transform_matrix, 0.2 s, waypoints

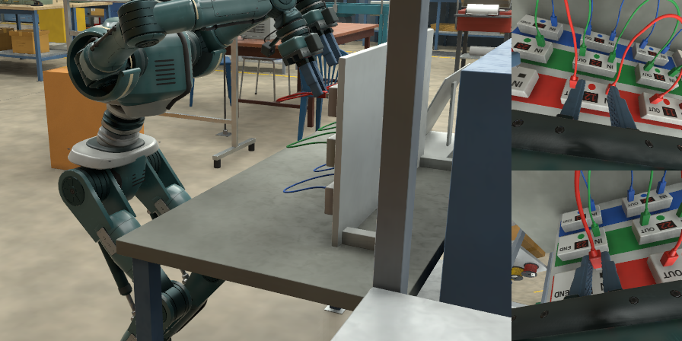R 596 -159 300, 47 0 -88, 1 100 0, 15. L 573 -6 346, 48 0 -88, 1 100 0, 34. Base. Camera 1120 -1502 555, -43 85 -29, 89 45 0
right matrix: -0.882 0.014 0.471 0.596 0.014 1.000 -0.004 -0.159 -0.471 0.003 -0.882 0.300; gripper: 0.015
left matrix: -0.876 0.013 0.483 0.573 0.013 1.000 -0.003 -0.006 -0.483 0.004 -0.876 0.346; gripper: 0.034
base: 0.000 0.000 0.000

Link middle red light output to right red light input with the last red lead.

right matrix: -0.880 0.013 0.474 0.599 0.013 1.000 -0.003 -0.157 -0.474 0.004 -0.880 0.299; gripper: 0.000
left matrix: -0.872 0.018 0.489 0.565 0.017 1.000 -0.006 -0.001 -0.489 0.003 -0.872 0.349
